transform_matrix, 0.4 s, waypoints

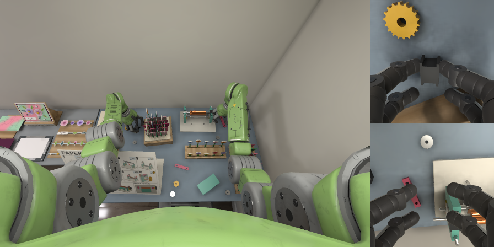R 527 -204 141, 7 4 -100, 3 100 4, 32, tips 18 -24 147, 18 24 147, -18 24 146, -18 -24 146. L 535 303 24, -9 -19 -98, 91 -42 0, 15, tips 18 13 146, 18 -19 149, -18 -23 146, -18 23 146. Base. Head 0 62. Camera 99 0 895, 47 0 -88, 0 -100 0
right matrix: -0.997 0.033 0.075 0.527 0.036 0.998 0.041 -0.204 -0.073 0.044 -0.996 0.141; gripper: 0.032; thumb: 0.018 -0.024 0.147; index: 0.018 0.024 0.147; middle: -0.018 0.024 0.146; ring: -0.018 -0.024 0.146
left matrix: 0.413 0.906 -0.086 0.535 0.886 -0.422 -0.190 0.303 -0.209 0.002 -0.978 0.024; gripper: 0.015; thumb: 0.018 0.013 0.146; index: 0.018 -0.019 0.149; middle: -0.018 -0.023 0.146; ring: -0.018 0.023 0.146
base: 0.000 0.000 0.000
head: 0.000 1.081

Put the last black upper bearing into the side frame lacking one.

right matrix: -0.997 0.033 0.075 0.527 0.036 0.998 0.041 -0.203 -0.074 0.044 -0.996 0.141; gripper: 0.033; middle: -0.018 0.025 0.146; ring: -0.018 -0.025 0.146
left matrix: 0.303 0.951 -0.068 0.546 0.932 -0.310 -0.189 0.305 -0.201 -0.006 -0.980 0.165; gripper: 0.001; thumb: 0.018 0.000 0.140; index: 0.018 0.000 0.142; middle: -0.018 -0.024 0.146
